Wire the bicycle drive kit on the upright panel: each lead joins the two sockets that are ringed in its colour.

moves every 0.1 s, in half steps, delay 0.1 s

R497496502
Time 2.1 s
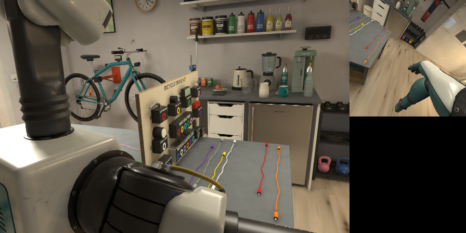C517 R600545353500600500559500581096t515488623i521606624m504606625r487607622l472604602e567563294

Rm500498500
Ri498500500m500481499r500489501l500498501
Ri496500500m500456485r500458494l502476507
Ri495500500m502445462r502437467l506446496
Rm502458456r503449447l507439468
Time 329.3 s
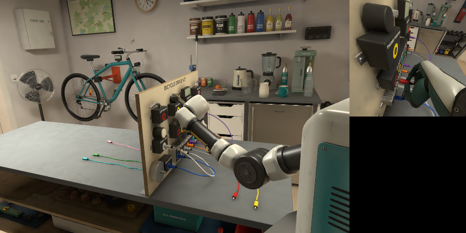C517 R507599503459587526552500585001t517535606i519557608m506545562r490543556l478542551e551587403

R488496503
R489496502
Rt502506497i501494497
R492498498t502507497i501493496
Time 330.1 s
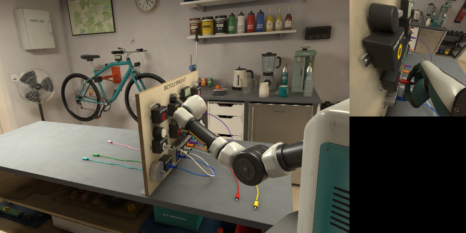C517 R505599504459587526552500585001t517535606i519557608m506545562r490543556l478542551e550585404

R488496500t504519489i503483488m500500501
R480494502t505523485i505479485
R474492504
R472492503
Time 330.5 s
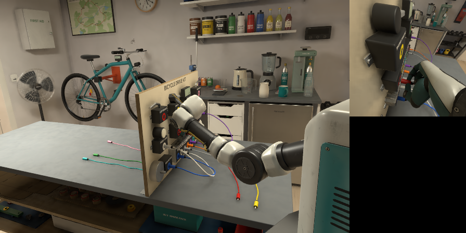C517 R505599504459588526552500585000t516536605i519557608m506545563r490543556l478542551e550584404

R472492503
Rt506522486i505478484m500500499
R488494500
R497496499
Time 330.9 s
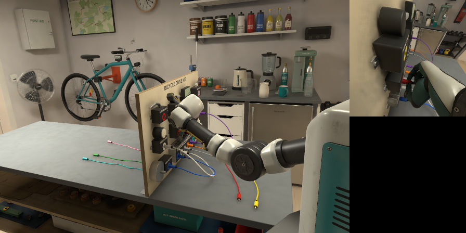C517 R503599505459587526553500585000t514537605i518557608m506545563r490543556l478542551e548582405

R499496498
R497496499
hold
hold
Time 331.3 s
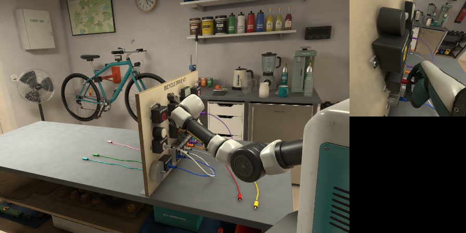C517 R503599505459587526552500585000t514537605i518557608m506545562r490543556l478542551e549583405

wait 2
Rt505517490i504483489
Rt501506497i501493497
Rt500499500i500501500
Rt500497500i500503500
Rt500495500i499505500
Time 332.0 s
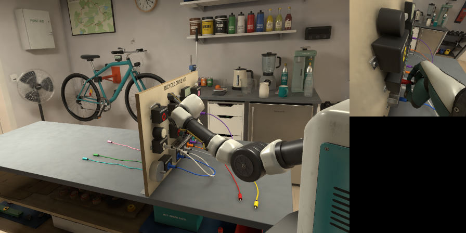C517 R503599505458587526552500585000t514536605i518557608m506545562r490543556l478542551e549583405

Rt502493502i499507500m500499505r500498503l501498502
Rt503495501m500498507r500498506l501498505
Rt503499501i500502500m500499508r500499504l500499504
Rm500500506r500500503l500499503
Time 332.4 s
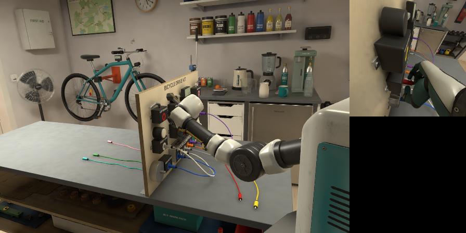C517 R502599505458587526552500585010t515529606i517565608m506544567r490541559l479540553e549583405

Rt501501500m500500505r500500502l500500502
R500496496
R500494496r500500502l501500502
R502492496r500500502
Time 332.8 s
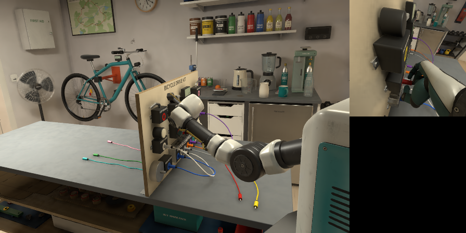C517 R503599505458587526552500585009t517530606i518565608m506543573r490541562l478540557e549583405

R504490495r500500502l500500502
R506486494r500500502l500500502
R508476490
R516464488r500499501
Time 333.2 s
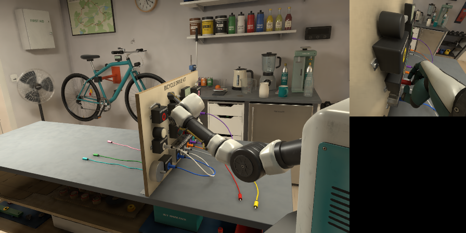C517 R503598504459587526552500585009t517530606i518565608m506543574r490541565l478539559e549583405

R526448482500496500500
R539438479499492498500t500498500i499502499
R544448483497480499500
R543470490497468499500i500501500
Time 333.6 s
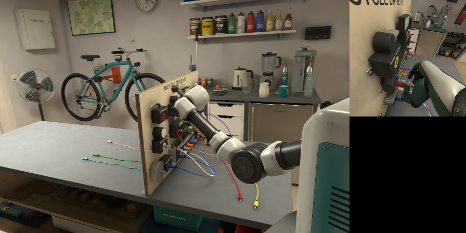C517 R508589502458587524550500587009t517530606i518565608m506543574r490540566l478539560e550584405

R535488496497460499500
R528496497497458499500
R522500498497458499500
R520504498497458499500
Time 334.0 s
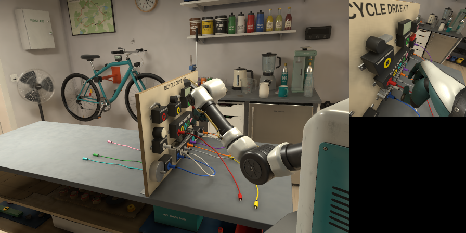C517 R515586500454588512528502596011t517528606i518566608m506543574r490540566l478539560e558588409

R519506496497458499500
R519508496497458499500
R519508496498460501500
R519510493498460501500
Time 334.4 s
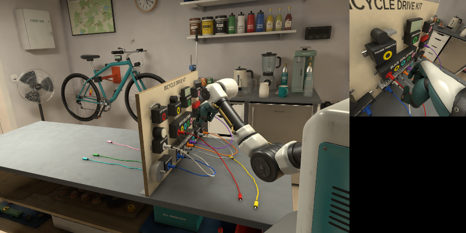C517 R519588500453588497499503600011t517528606i518566608m506543574r490540566l478539560e567589414

R520510490498460501500
R520512490498458501500
R519512489499458503500
R521512488499460503500
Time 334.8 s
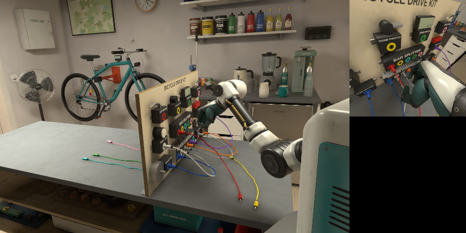C517 R523590498456588483472504596011t517528606i518566608m506543574r490540566l478539560e576588418

R520512486499460503500
R520512486499462503500
R517510485499468503500
R516508488499474503500
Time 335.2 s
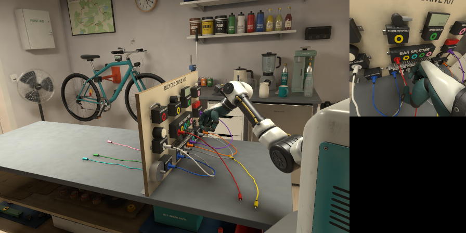C517 R527594496461587471447504584011t517528606i518566608m506543574r490540566l478539560e584587422

R512504488499480503500
R509502492501484502500
R505500492501490502500
hold
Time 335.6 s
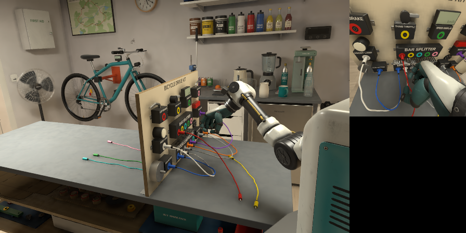C517 R530596494464586465434503575011t517528606i518566608m506543574r490540566l478539560e587585423

hold
hold
B498503500
B492512500
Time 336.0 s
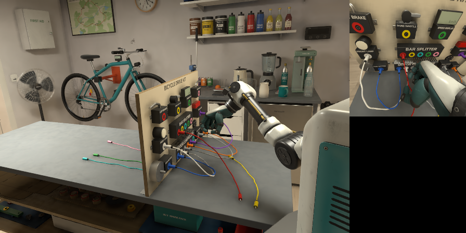C517 R530596494464586464433503574011t517528606i518566608m506543574r490540566l478539560e588585423

B485524500
B482531500
B483529500
B489519500
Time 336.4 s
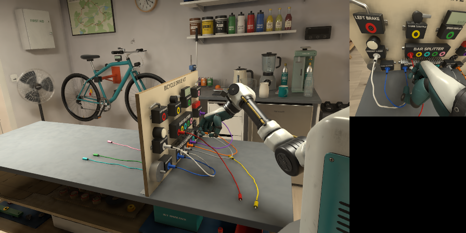C517 R526595483464587465433503574011t517528606i518566608m506543574r490540566l478539560e584586415

hold
hold
hold
hold
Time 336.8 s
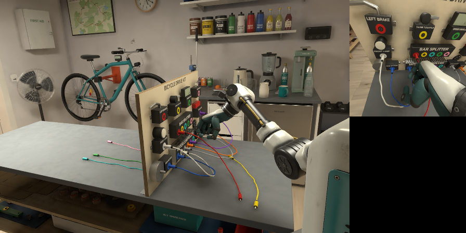C517 R525596480464586464433503574011t517528606i518566608m506543574r490540566l478539560e582585410

hold
hold
hold
hold
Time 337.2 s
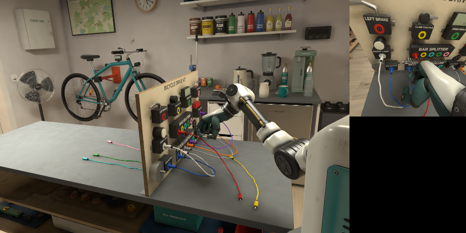C517 R524595480465587465433503574011t517528606i518566608m506543574r490540566l478539560e582585410

hold
hold
hold
R507504489500494500500
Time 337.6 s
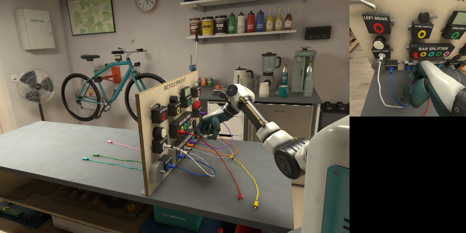C517 R525596480464586464433503574011t517528606i518566608m506543574r490540566l478539560e582585410

R516514484500490500500
R525526480502484499500
R531532477502480499500
R543542470502472499500
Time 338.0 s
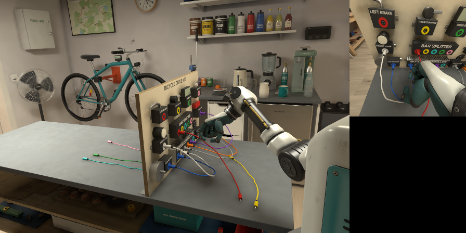C517 R528600478468587462427503569011t517528606i518566608m506543574r490540566l478539560e585587409

R552552462501468502500
R561558454501464502500
R564560450501462502500
R564558450503462501500
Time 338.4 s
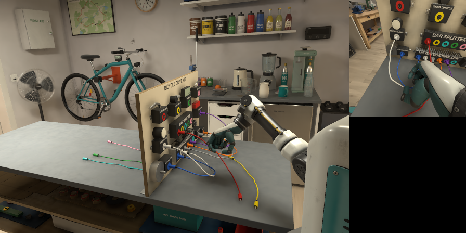C517 R539611470476587457414502551011t517528606i518566608m506543574r490540566l478539560e595590407

R561556454503464501500
R551544460501470502500
R541534466501476502500
R528524474501482502500
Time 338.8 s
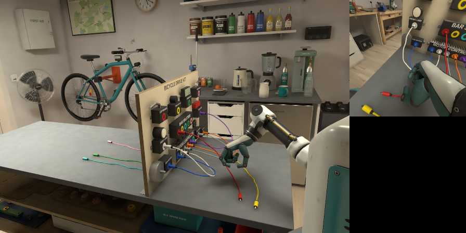C517 R551622462486587454405500530011t517528606i518566608m506543574r490540566l478539560e605593404

R523518479500488500500
R513508487500494500500
hold
hold
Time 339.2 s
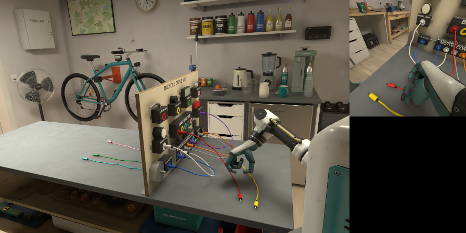C517 R555625459489588453403500523011t517528606i518566608m506543574r490540566l478539560e608594403

hold
R494514478500498500500
R489532458500496500500
R486546441500494500500
R488546442500494500500
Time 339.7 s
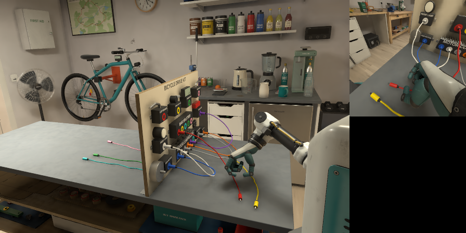C517 R554629455489587453402500522011t517528606i518566608m506543574r490540566l478539560e609596400

R492546456
R496542477
R498532492
R498524497
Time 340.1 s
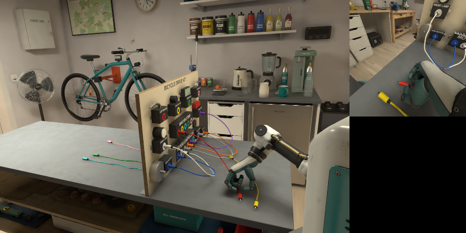C517 R552638447491587452402500519011t517528606i518566608m506543574r490540566l478539560e611602394

R499516498
R499510498
R501504497
hold
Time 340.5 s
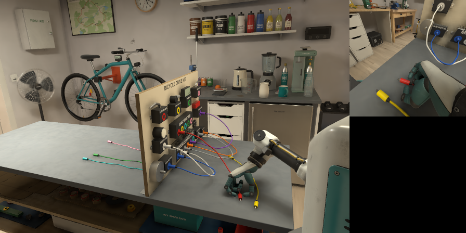C517 R552642447491587452402500519011t517528606i518566608m506543574r490540566l478539560e610603394

hold
Rt500505501i500495500
hold
Ri500495500
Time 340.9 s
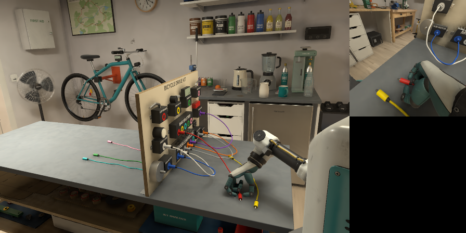C517 R552642447491588453402500519009t518530606i518564608m506543574r490540566l478539560e610603394

Ri501495500
R498500497i500495500
Rt499502500i500495500
Rt499503500i500495500
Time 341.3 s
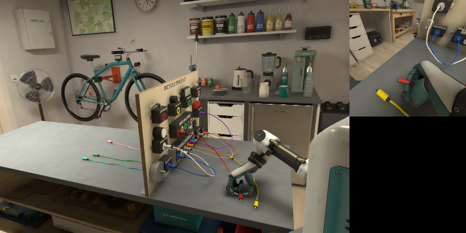C517 R552642447491588453402500519003t518533607i518558608m506543574r490540566l478539560e610603394

Rt499500499i500499499
Rt500503498i501497498m500500498r500500498l501500498
Rt500505497i501495497m500500497r500500497
Rm500500497l501500497
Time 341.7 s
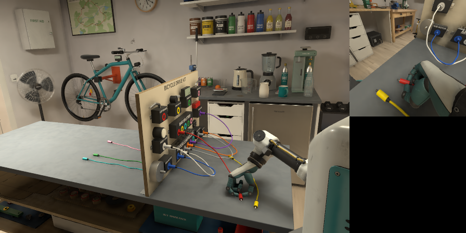C517 R552643447491588453402500519002t518533606i519557607m507543573r490540565l479539559e610603394

Rt500506498i501494498m500500497r500500497
Rm500500497r500500497l501500497
Rm500500497
Ri501494497m500500497r500500497l500500498
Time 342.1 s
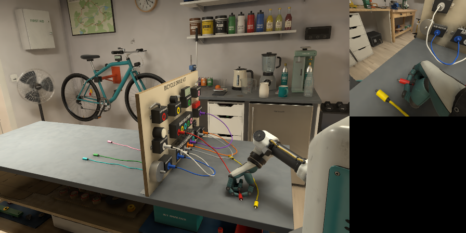C517 R552643447490588453402500519001t518534606i519556608m507544569r490540561l479539556e610603394

Rm500500497l500500498
R501494497t500509496i501491495m500500497r500501497l500500498
R501486497t501510495i502490494m500500497l500501498
R501474497t501509496i502491496m500501498
R500462496t501506497i501494497m500501498r500501499l500501499
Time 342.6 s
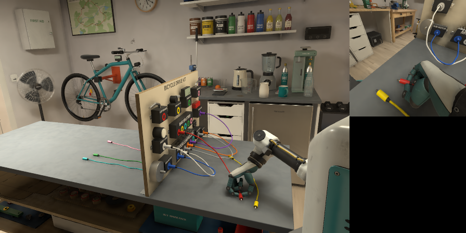C517 R552642447491587452402500519000t518534606i519556608m507544565r490540558l479540553e610603394

R496448500502504499500t501505498i500495497l500501499
R485434507501514497500i500495497m500501499r499501499
R474424515500524496500r499501499l500501499
R466424521501534495500
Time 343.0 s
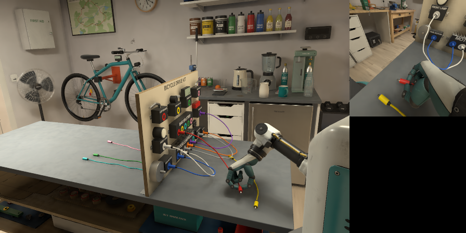C517 R551633448490588453403501523001t518534606i519556608m507545563r490541557l478541552e612601395

R461428521501540495500
R458434520501542495500
R458438520502542496500
R460440519502542496500
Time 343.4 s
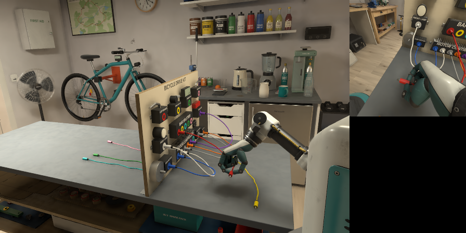C517 R544620453482588457411504546002t518534606i519556608m507545562r490542556l478542551e611600396

R461444516501540497500r500501500
R463446515502540499500
R464446514503542501500
R467446511503542501500
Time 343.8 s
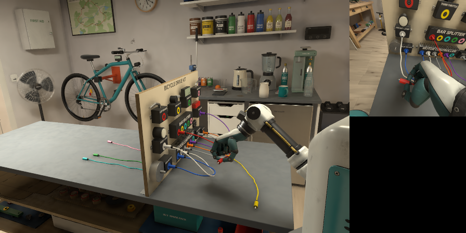C517 R536609457472589464428505569002t518534606i519556608m507545562r490543556l478542551e603602396

R468446510501542502500
R470448509501540502500
R474450506501542502500
R475448505501542502500i501494497
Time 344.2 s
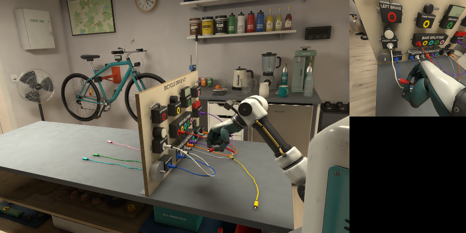C517 R529599460462589475450504587002t518534606i519556608m507545562r490543556l478542551e592603395

R477448504501540502500
R478448502502540503500t500507497i501493496
R479448501502540503500t500505498i501495497
R481450500502542503500t501506498i501494497
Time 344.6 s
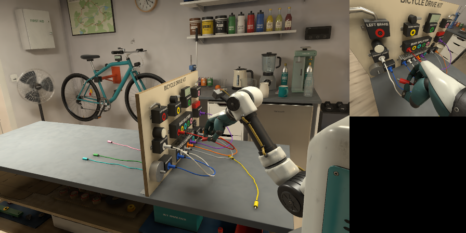C517 R524589462455588487477502597001t518534606i519556608m507545562r490543556l478542551e577603393

R481448500502542503500t501505498
R480448498502540503500t501506498
R480448498501540502500t501505498r500501499
R479448496501542502500
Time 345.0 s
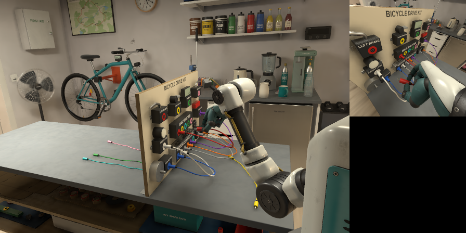C517 R521579463451587501505501600002t518534606i519556608m507545562r490543556l478542551e561599390

R475448497500542500500
R468448498500542500500
R457456502501538497500
R439472511501534495500
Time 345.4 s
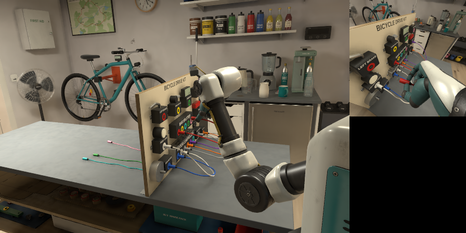C517 R516570464452587515532502595002t519534606i519556608m507545562r490543556l478542551e546591386

R433496517501522495500
R437516519
R452522517500502500500
R463516515
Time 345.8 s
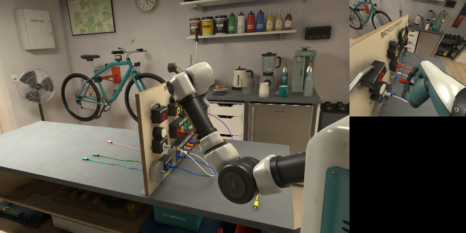C517 R504568467458588523548500588002t519534606i519556608m507545562r490543556l478542551e536583383

R475506508
hold
R496498498
hold
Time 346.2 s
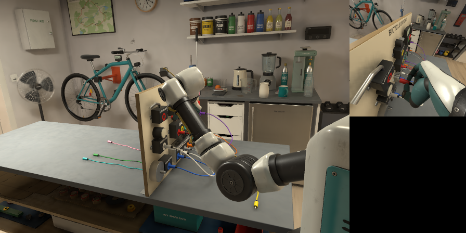C517 R498571470458588523548500588002t519534606i519556608m507545562r490543556l478542551e535582383

hold
R488498500500502500500
R479498503500504500500
R474496504
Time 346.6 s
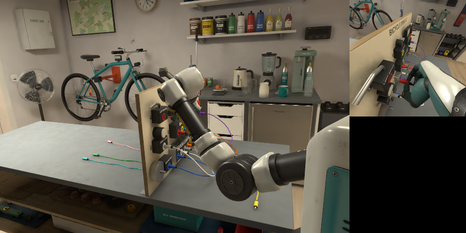C517 R497571470458588523548501588002t519534606i519556608m507545562r490543556l478542551e535582383

R481496504
R486496504
R488496503
R488496503
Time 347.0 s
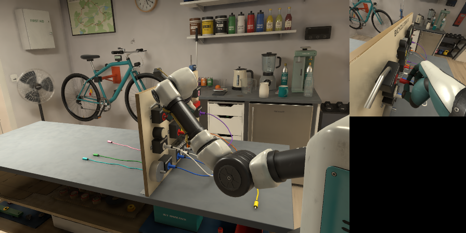C517 R493571472458588523549501587002t519534606i519556608m507545562r490543556l478542551e534579384

R488496500
R490496499
Rt501506498
Rt501507497i501493496
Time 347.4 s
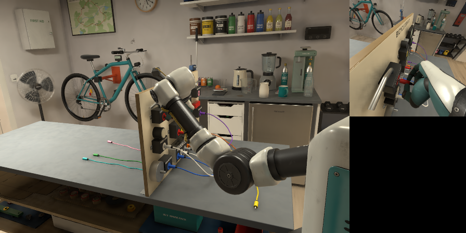C517 R492571472458588523549500587002t518534606i519556608m507545562r490543556l478542551e533578384

Rt502508496i502492495
Rt502509496i502491495
R492498498t503516492i503485491m500500501r500499501l501500501
R482496501t504523486i505479484
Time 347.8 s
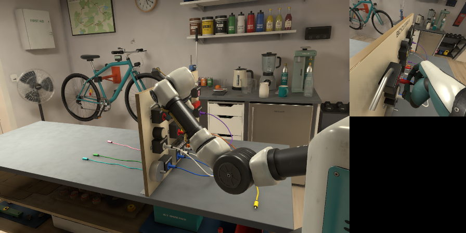C517 R492571472458588524549500587001t518534606i519556608m507545563r490543556l478542551e533577384

R476494503i505478484
R472494503
R475494501503500501500m500500499r500501499l500500499
R478494499t504522486i505478484
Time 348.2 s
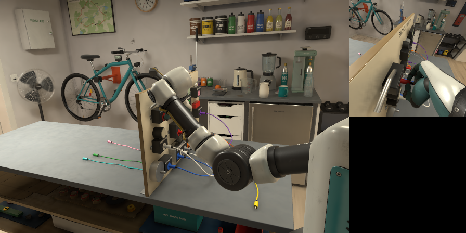C517 R490571473458588523550500587000t516536605i519556608m507545563r490543557l479542552e533576385

R483494499
R493496500500498500500
R497496499
hold
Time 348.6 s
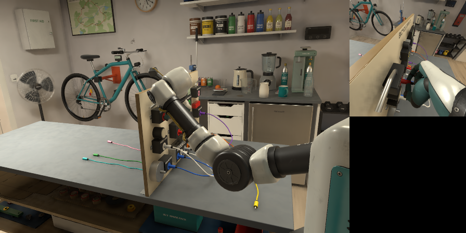C517 R490571473458587524550500587000t515536605i518557608m507545562r490543556l478542551e533576385

hold
R498496497t505517490i504482488
R500496496t501506497i501493497
R500496496t500499500i500501500
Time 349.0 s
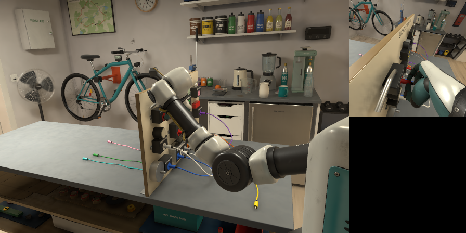C517 R490571473458587524550500587000t515536606i518557608m507545562r490543556l478542551e533576385

Rt499497500i499503500
R500494496t500495500i500505500
R501494495t501493501i499507499m500499505r500498503l500499504
R504490495t502496500m500498507r500499503l500499503
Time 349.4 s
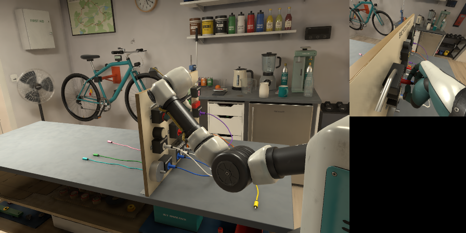C517 R490571473458587524549500587006t515532606i518561608m507545563r490543556l478542551e533576385

R506488494t502499500i499503499m500499508r500498507l501498506
R509478492m500500506r500499504l500500503
R512470488i500499500m500500505l500500503
R520452486r500500502l500500502
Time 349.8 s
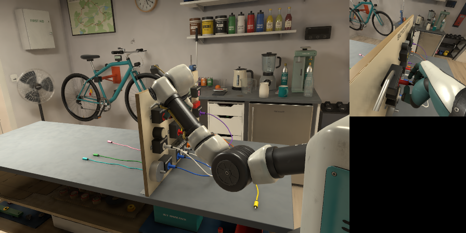C517 R492568472458587524549500587010t517529606i518565607m507544572r490541562l478540556e533576385

R527438484t501499500i500501500
R536416490504498502500r500500502
R539406500507498503500r500500502l500500501
R536396497509496504500
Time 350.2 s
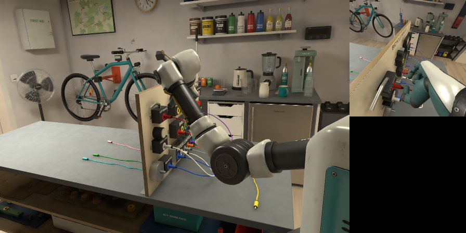C517 R497555471457587525549499587011t517528606i518566607m507543574r490541564l478540558e533573387

R526394489512496504500
R514394477516498504500r500499501l501499501
R507400468516500504500
R498418466515500502500
